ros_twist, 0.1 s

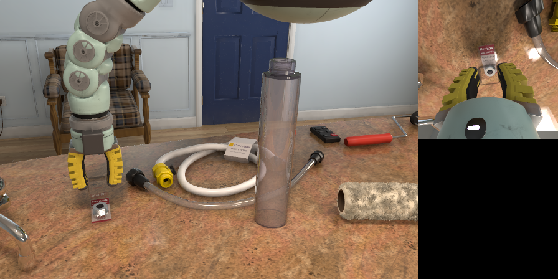R 171 -435 64, 1 0 -100, -8 100 0, 33. Camera 839 -372 403, -91 19 -38, 20 98 1

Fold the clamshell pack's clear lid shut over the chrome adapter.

twist: {linear: {x: -0.032, y: -0.013, z: 0.016}, angular: {x: 0.09, y: -0.57, z: -0.05}}
gripper: {position: 0.030}
